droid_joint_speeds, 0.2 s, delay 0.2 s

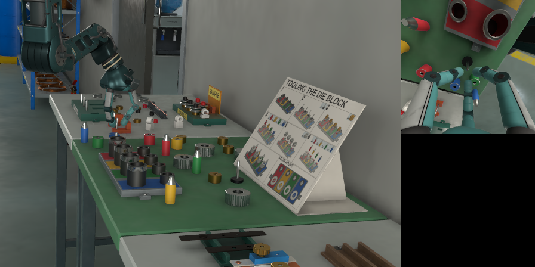R joints -56 -2 104 -36 -84 -117, 311 226 892, 0 -1 -100, -99 16 0, 22, tips 0 -20 152, 16 9 152, -16 9 152. Torso joints 812. Base. Camera -26 -1562 1296, 31 92 -23, 95 -30 6

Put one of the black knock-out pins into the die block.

[-0.01, 0.00, -0.14, -0.01, 0.10, 0.08, 0.85, 0.000, 0.000, 0.000, 0.000, 0.000, 0.000, 0.000, 0.000, 0.000, 0.000, 0.000, 0.000, 0.00]
